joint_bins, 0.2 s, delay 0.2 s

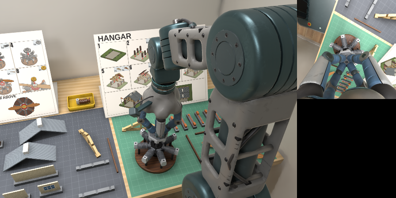R joints 42 -36 3 126 1 52 19, 475 -146 134, -1 -1 -100, 90 -43 0, 13, tips 0 -16 157, 16 0 157, 0 16 157, -15 0 157. Torso joints 574. Base. Camera 73 100 688, 65 -33 -68, -42 -91 5

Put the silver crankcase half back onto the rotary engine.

128 128 130 130 128 124 128 0 128 128 128 128 128 128 128 128 128 128 128 128 128 128 128 128
